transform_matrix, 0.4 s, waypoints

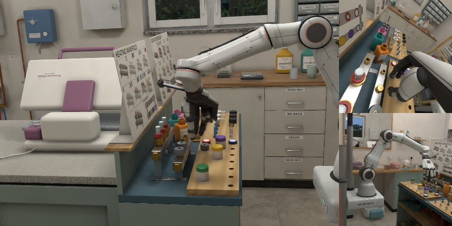R 620 -113 975, 6 0 -100, -26 -97 -1, 41, tips 21 36 176, 34 97 178, 9 98 178, -14 57 93, -31 55 84. Base. Camera 450 1349 1435, 17 -95 -25, -98 -17 -5
matrix: 0.964 -0.261 0.059 0.620 -0.261 -0.965 -0.002 -0.113 0.058 -0.013 -0.998 0.975; gripper: 0.041; thumb: 0.021 0.036 0.176; index: 0.034 0.097 0.178; middle: 0.009 0.098 0.178; ring: -0.014 0.057 0.093; little: -0.031 0.055 0.084
base: 0.000 0.000 0.000

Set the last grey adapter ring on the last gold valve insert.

matrix: 0.980 0.198 0.010 0.594 0.198 -0.980 0.003 -0.165 0.011 -0.001 -1.000 0.953; gripper: 0.040; thumb: 0.021 0.036 0.177; middle: 0.009 0.099 0.178; ring: -0.014 0.057 0.094; little: -0.030 0.056 0.085
